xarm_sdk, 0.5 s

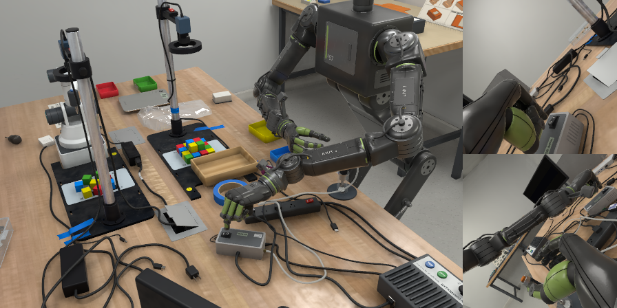R 310 210 148, -55 83 1, 83 55 0, 39, tips 15 20 125, 21 73 126, 4 74 126, -13 74 122, -28 76 109. L 680 324 65, 53 17 -83, -85 8 -52, 0, tips 21 -44 80, 17 -48 124, 6 -44 74, -10 -40 66, -22 -39 60. Base. Camera 1064 1195 846, -36 -78 -51, -89 44 -5
right.set_servo_cartesian([310.1, 209.7, 147.7, -6.6, -89.6, -49.7])
right.set_gripper_position(342)
right.move_thumb(15.0, 19.7, 124.5)
right.move_index(20.7, 73.1, 125.7)
right.move_middle(3.5, 73.6, 125.6)
right.move_ring(-12.9, 73.5, 121.8)
right.move_little(-27.8, 76.0, 109.5)
left.set_servo_cartesian([680.1, 324.4, 64.9, -147.9, 10.7, -89.0])
left.set_gripper_position(0)
left.move_thumb(21.2, -44.0, 80.2)
left.move_index(17.2, -47.8, 124.5)
left.move_middle(5.8, -43.7, 74.2)
left.move_ring(-10.3, -40.2, 66.3)
left.move_little(-22.4, -39.1, 59.6)
base.move(0.0, 0.0, 0.0)

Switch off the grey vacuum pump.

right.set_servo_cartesian([310.0, 209.9, 147.6, -5.0, -89.6, -51.3])
right.set_gripper_position(345)
right.move_thumb(14.9, 19.9, 124.8)
right.move_index(20.6, 73.0, 125.7)
right.move_middle(3.6, 73.8, 125.7)
right.move_ring(-12.9, 73.6, 121.8)
right.move_little(-27.1, 75.8, 109.5)
left.set_servo_cartesian([679.4, 327.2, 54.6, -147.5, 10.9, -88.9])
left.move_thumb(21.5, -44.4, 80.7)
left.move_index(17.1, -47.6, 124.8)
left.move_middle(5.8, -43.7, 74.1)
left.move_ring(-10.3, -40.2, 66.2)
left.move_little(-21.8, -38.3, 60.1)
base.move(0.0, -0.1, 0.0)
